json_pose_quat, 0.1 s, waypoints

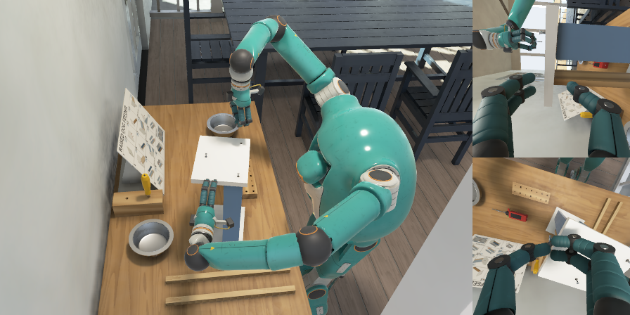R 393 -110 433, -1 0 -100, -29 96 0, 0, tips 0 -9 129, 12 8 130, -12 5 130. L 508 135 369, -22 -98 0, 0 0 -100, 49, tips 0 33 145, 12 -33 147, -12 -32 147. Base. Camera 566 958 1283, -11 -72 -68, -99 12 4
{"right": {"position": [0.393, -0.110, 0.433], "rotation": [0.003, 0.149, -0.989, -0.002], "gripper": 0.000, "thumb": [0.000, -0.009, 0.129], "index": [0.012, 0.008, 0.130], "middle": [-0.012, 0.005, 0.130]}, "left": {"position": [0.508, 0.135, 0.369], "rotation": [0.078, -0.078, -0.704, 0.702], "gripper": 0.049, "thumb": [0.000, 0.033, 0.145], "index": [0.012, -0.033, 0.147], "middle": [-0.012, -0.032, 0.147]}, "base": [0.000, 0.000, 0.000]}

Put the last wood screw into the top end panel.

{"right": {"position": [0.395, -0.073, 0.449], "rotation": [0.003, 0.132, -0.991, -0.002], "thumb": [0.000, -0.008, 0.128], "index": [0.012, 0.005, 0.129], "middle": [-0.012, 0.005, 0.129]}, "left": {"position": [0.508, 0.135, 0.368], "rotation": [0.074, -0.080, -0.702, 0.704], "middle": [-0.012, -0.033, 0.147]}}
